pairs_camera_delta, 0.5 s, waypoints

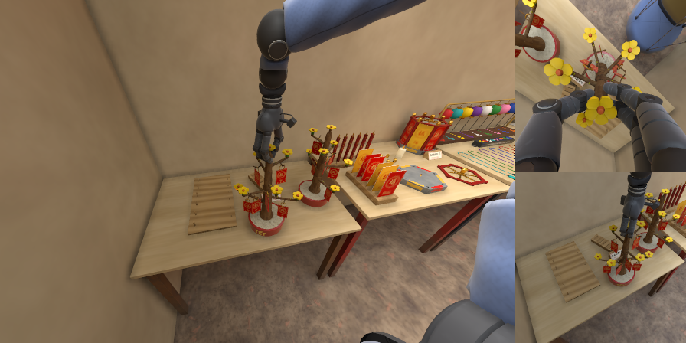R 45 -59 629, 1 79 61, -64 47 -61, 12, tips 0 -20 176, 15 14 177, -15 15 178. Base. Head -12 37. Camera 727, 0 -80 -60

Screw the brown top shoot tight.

position x=-1 y=+1 z=+0 rotation rx=-0.3 ry=-44.6 rz=-34.1 grip=-12 thumb thumb_x=+0 thumb_y=+22 thumb_z=-9 index index_x=+0 index_y=-15 index_z=-6 middle middle_x=+0 middle_y=-17 middle_z=-7 | base forward=+0 left=+0 turn_left=+0.0 | head pan=+0.1 tilt=+0.0
